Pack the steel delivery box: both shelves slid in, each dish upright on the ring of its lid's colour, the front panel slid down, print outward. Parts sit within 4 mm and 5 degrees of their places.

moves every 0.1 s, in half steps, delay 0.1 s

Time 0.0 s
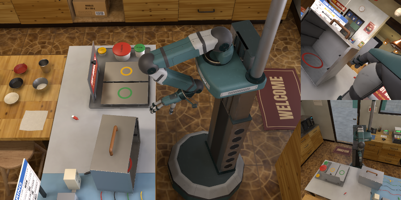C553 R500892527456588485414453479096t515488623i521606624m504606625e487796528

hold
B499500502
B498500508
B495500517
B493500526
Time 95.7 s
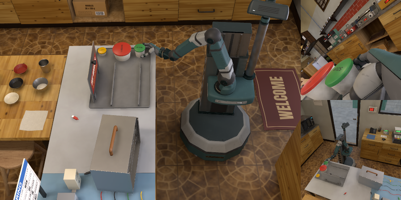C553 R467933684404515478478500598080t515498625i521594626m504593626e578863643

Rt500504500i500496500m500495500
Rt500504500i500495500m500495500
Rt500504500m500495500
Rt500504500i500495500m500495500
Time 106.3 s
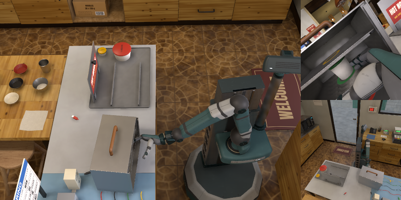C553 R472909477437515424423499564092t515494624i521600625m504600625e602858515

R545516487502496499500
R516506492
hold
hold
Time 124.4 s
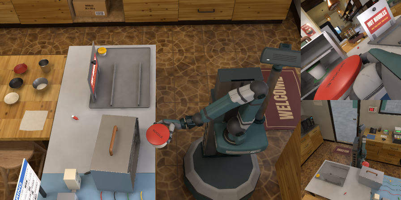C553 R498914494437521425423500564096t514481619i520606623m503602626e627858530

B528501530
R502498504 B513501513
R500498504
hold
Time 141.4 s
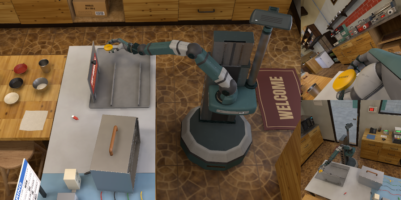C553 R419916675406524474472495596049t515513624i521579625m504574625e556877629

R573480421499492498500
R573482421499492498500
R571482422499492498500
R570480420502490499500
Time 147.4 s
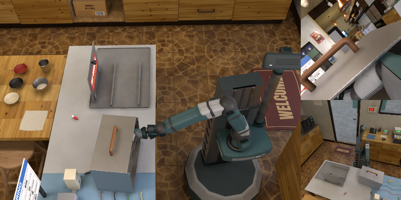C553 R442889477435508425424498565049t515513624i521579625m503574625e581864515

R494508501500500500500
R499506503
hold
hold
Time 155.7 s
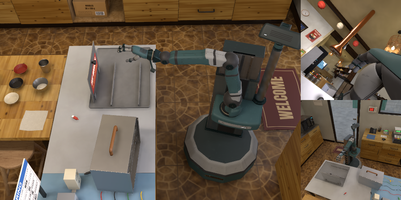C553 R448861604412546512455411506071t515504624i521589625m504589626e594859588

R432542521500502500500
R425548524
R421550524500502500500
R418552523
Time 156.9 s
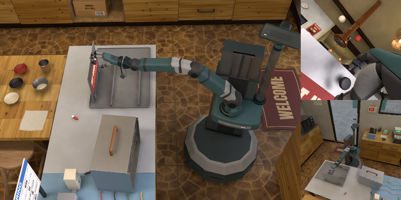C553 R401886618413546515455411508070t515504624i521589625m504589626e546889596

R480504505
hold
hold
hold
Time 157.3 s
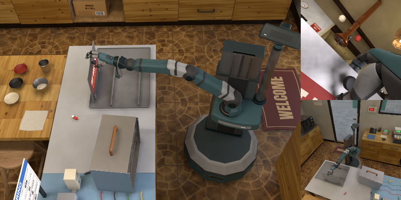C553 R397887619412546515455411508070t515504624i521589625m504589626e543892597

Rt500505500i500494500m500495500
hold
Ri500494500m500495500
Rt500504500i500495500m500495500
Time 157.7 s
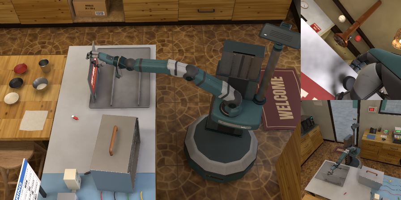C553 R397887619412545515455411508061t516508624i521583625m504585626e543892597

Rt500504500i500495500m500495500
Rt500504500i500495500m500495500
Rt500504500i500495500m500495500
Rt500504500i500495500m500494500
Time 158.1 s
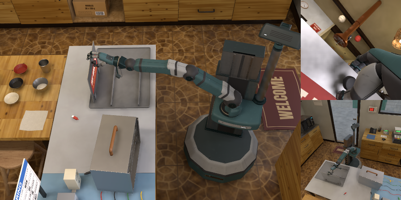C553 R397887619412545515455411508050t516513624i521577625m504578626e543892597

Rt500504500i500495500m500494500
Rt500504500i500495500m500494500
Rt500504500i500495500m500494500
Rt500505500i500495500m500494500
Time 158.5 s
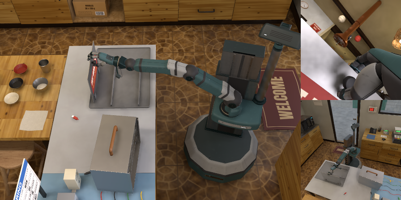C553 R397887619412545515455411508039t516517624i521571625m504571626e543892597

Rt499505500i500495500m500494500
Rt499500500i499500500m500494500
Ri500501500m500494500
Rt500507499i500495499m500498499
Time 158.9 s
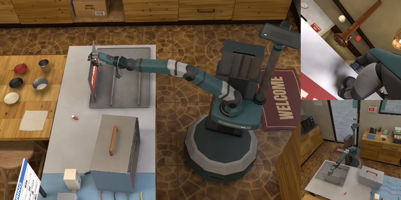C553 R397887619412545515455411508035t515518625i521570626m505565626e544892597

Rt501520496i500488497m500496498
Rt503530492i499482495m500493496
Rt503531491i499482494m500491496
Ri499482495
hold
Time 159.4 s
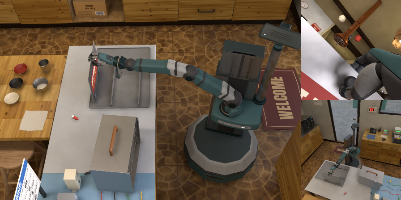C553 R397887619412546515455411508027t515522624i521566625m504563624e543892597

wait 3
R502494499498500501500
hold
R503494501
hold
hold
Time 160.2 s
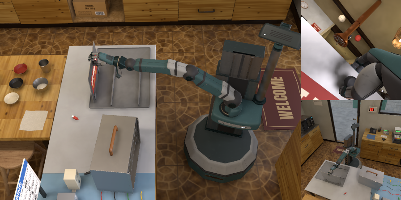C553 R397887619412546515455411508027t515522624i521566625m504563624e544892597

R500496500
R500486500e500492500
R502472499e500474500
R504454498e502460499
R502444499e500458500
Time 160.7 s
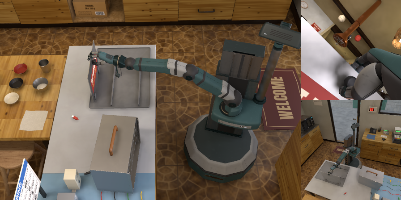C553 R397883619412546515455411508028t515522624i521566625m504563624e543888597

R503444501e500458500
R503452501e500460500
R502460499e500460500
R500464500e500460500
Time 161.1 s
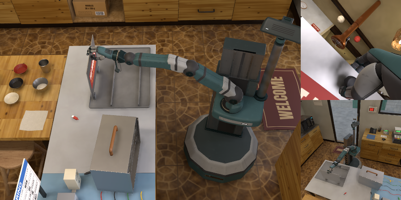C553 R397872619412546515455411508027t515522624i521566625m504563624e543879597

R502470499e500456500
R503482501e500472500
hold
hold
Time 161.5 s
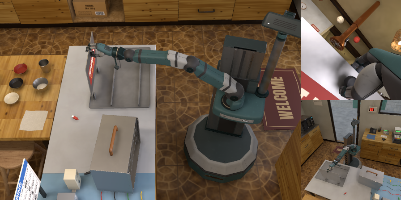C553 R397867619412546515455411508027t515522624i521566625m504563624e543873597

R502496499i499482494m500494498
hold
R507494501
R529482506500502500500
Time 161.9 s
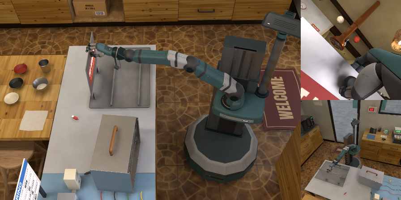C553 R397868619412546515455411508027t515522624i520566624m504563624e544873597

R555468514
R580454519500504500500
R591450523499506498500
R597448523499506498500
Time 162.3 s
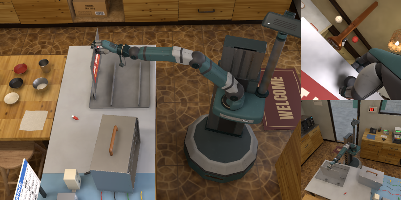C553 R410861622413545517456411509027t515522624i520566624m504562624e558858596

R598446524499506498500
R595446523501506497500
R596448525501508497500
R598448524498508496500
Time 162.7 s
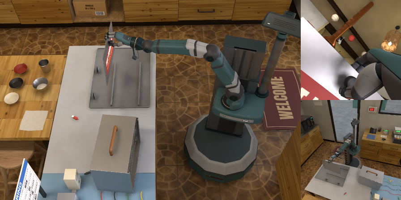C553 R430850627414546522456411511027t515522624i520566624m504562624e577846594

R598448524498508496500
R596446525499508498500
R596446525499510498500
R597446527501510497500
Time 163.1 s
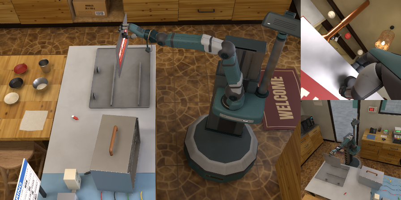C553 R451840632416547526455412515027t515522624i520566624m504562624e595840590

R596448525501510497500
R596448525499510498500
R596448525499512498500
R598446524499512498500
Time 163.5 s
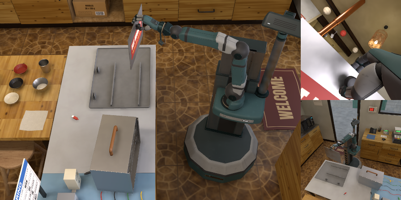C553 R471829638418548533456412518027t515522624i520566624m504562624e611838585

R594448526499512498500
R585454524499512498500
R571462519500510500500
R541476512502506499500
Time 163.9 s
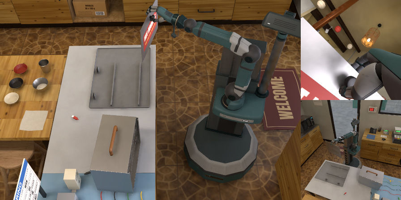C553 R490819642422549539457413522027t515522624i520566624m504562624e623839579

R516490506
hold
hold
hold
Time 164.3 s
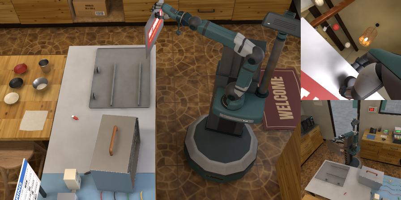C553 R494818644423549541457413523027t515522624i520566624m504562624e624839579

hold
R500500500
R500502500
hold
hold
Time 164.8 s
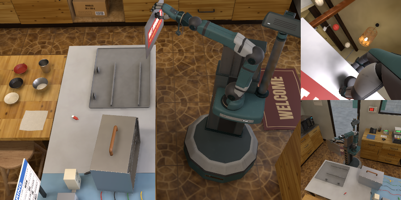C553 R493818644423549541457413523027t515522624i520566624m504562624e624839579

hold
B504500505
B516500518
R500496496500500500500 B532501535
B545502549
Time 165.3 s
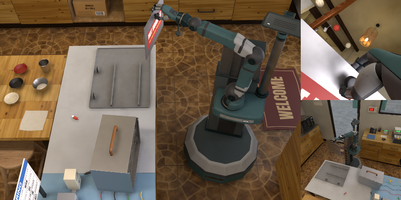C553 R491818636422549538456413521027t514522624i520566624m504562624e623839573

Rt505529491i500483495m500495499 B552503556
R502498499 B552503556
B544502547
B531501533
